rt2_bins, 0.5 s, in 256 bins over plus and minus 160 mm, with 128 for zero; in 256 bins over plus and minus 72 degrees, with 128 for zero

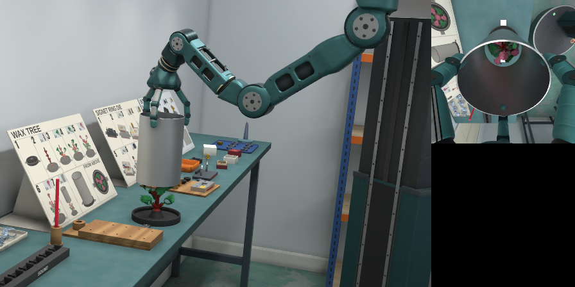R 381 -470 303, 0 1 -100, -20 98 1, 124, tips 0 -70 153, 61 35 153, -61 35 153. Base. Camera 1259 1020 570, -58 -80 -19, -82 57 8

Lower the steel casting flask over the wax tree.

0 128 128 80 128 128 128 67 129 128 128 128 128 128 128 128 128 128 128 128
